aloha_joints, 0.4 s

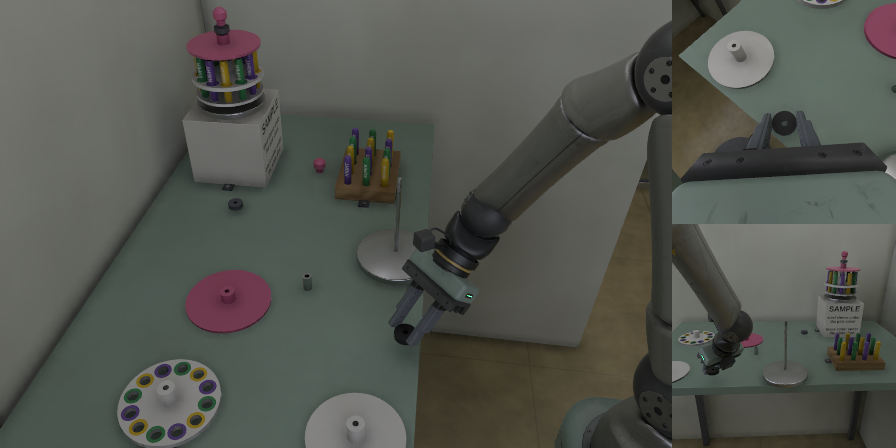R joints 51 15 5 137 60 46 -139, 378 -149 53, 48 43 -77, 67 -74 0, 35. Torso joints 464. Base. Camera 378 486 767, 13 -77 -62, -99 -15 -2
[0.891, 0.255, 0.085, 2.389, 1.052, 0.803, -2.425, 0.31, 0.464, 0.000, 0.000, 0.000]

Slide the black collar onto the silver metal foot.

[0.905, 0.105, 0.013, 2.274, 0.969, 0.856, -2.051, 0.23, 0.464, 0.000, 0.000, 0.000]
